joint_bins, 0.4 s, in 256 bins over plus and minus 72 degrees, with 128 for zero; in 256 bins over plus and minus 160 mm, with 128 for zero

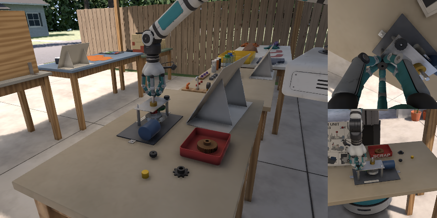R joints -3 64 61 0 54 -85, 748 37 114, 0 0 -100, 3 100 0, 21, tips 0 -19 146, 18 -6 146, 11 15 146, -11 15 146, -17 -5 146. Torso joints 832. Camera 44 775 438, 61 -70 -37, -76 -65 -3

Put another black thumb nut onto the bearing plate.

128 129 127 128 128 128 10 128 128 128 128 128 128 128 128 128 128 128 128 128 128 128 128
